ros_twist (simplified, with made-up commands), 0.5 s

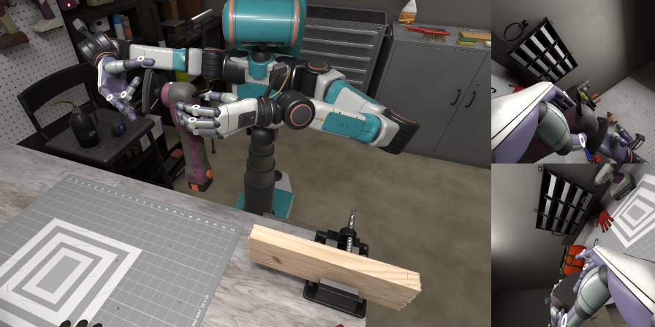R 575 -118 374, 7 98 19, 84 5 -55, 70, tips 3 -10 121, 23 114 114, 6 36 104, -14 119 113, -32 109 93. L 572 9 352, -5 -100 8, -100 5 0, 51, tips 13 -15 122, 20 -81 123, 3 -82 123, -13 -83 120, -29 -78 107. Camera 1033 294 634, -72 -26 -64, -35 94 1

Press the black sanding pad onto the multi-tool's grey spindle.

right_twist: {linear: {x: 0.002, y: -0.036, z: -0.003}, angular: {x: 0.00, y: -0.01, z: -0.02}}
right_gripper: {position: 0.068}
right_thumb: {thumb_x: 0.012, thumb_y: 0.010, thumb_z: 0.002}
right_index: {index_x: -0.002, index_y: -0.011, index_z: 0.004}
right_middle: {middle_x: 0.000, middle_y: 0.017, middle_z: 0.011}
right_ring: {ring_x: 0.003, ring_y: -0.018, ring_z: 0.006}
right_little: {little_x: 0.003, little_y: -0.010, little_z: 0.006}
left_twist: {linear: {x: -0.001, y: -0.001, z: 0.000}, angular: {x: 0.00, y: 0.00, z: 0.00}}
left_gripper: {position: 0.037}
left_thumb: {thumb_x: 0.000, thumb_y: 0.000, thumb_z: 0.000}
left_index: {index_x: 0.000, index_y: 0.000, index_z: 0.000}
left_middle: {middle_x: 0.000, middle_y: 0.000, middle_z: 0.000}
left_ring: {ring_x: 0.000, ring_y: 0.000, ring_z: 0.000}
left_little: {little_x: 0.000, little_y: 0.000, little_z: 0.000}
